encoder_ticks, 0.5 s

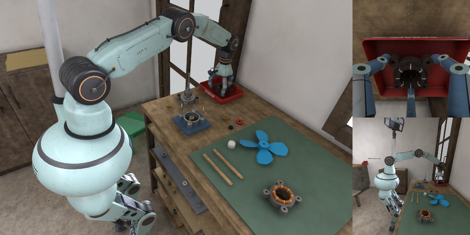R joints -8 62 50 -1 60 -51, 654 94 39, 0 0 -100, 51 86 0, 94, tips 0 -56 147, 47 27 146, -48 27 147. Torso joints 282. Base. Camera -101 -642 666, 42 65 -63, 85 -53 1
1957,2749,2622,2031,2735,1472,94,0,-56,147,47,27,146,-48,27,147,282,0,0,2048

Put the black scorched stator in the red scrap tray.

1957,2755,2623,2031,2725,1472,80,0,-36,145,19,11,141,-17,10,141,282,0,0,2048
